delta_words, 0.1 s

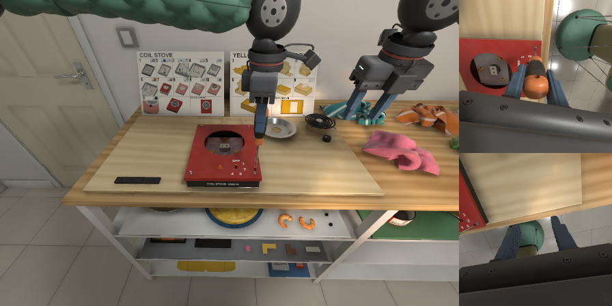R 305 211 378, 0 99 14, 100 0 -2, 50. L 72 228 370, 3 100 -1, -21 0 -98, 33. Base. Camera 475, 0 66 75, 100 0 0

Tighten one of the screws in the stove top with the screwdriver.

R right 0 L up 1 near 1 ccw 29 close 10 B500500500
